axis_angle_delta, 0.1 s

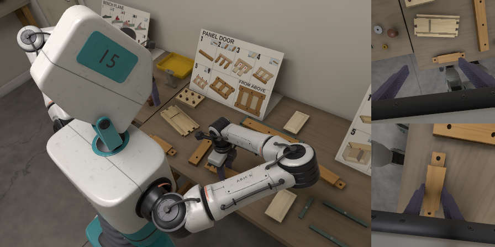R 361 -126 24, 0 0 -100, 99 16 0, 39. L 356 259 228, 0 0 -100, 0 -100 0, 128. Base. Camera -89 -548 994, 41 54 -73, 68 -72 -15

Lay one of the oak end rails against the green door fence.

right position: 0.3 -0.2 2.6; rotation: -0.07 0.14 -0.99 2.0; gripper: 2.9
left position: 0.0 0.0 0.0
